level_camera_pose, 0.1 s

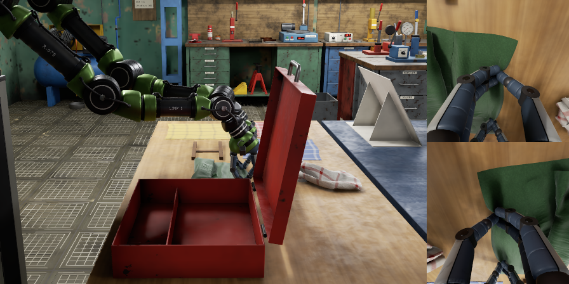R 93 527 1466, 1 100 0, -100 1 2, 0, tips 0 -7 147, 12 4 148, -12 3 148. L 98 527 1620, 0 100 0, 100 0 -2, 0, tips 0 6 147, 12 -5 148, -12 -6 148. Base. Camera 545, 0 27 96, 100 0 0
R523632617501600500400501502000t500500500i500500500m500500500 L525632655500600500600500498000t500500500i500500500m500500500 B500500500

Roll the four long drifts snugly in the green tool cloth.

R523633616500600500400500502000t500535474i500471482m500471482 L524633655500600500600500498000t500478488i500516492m500516492
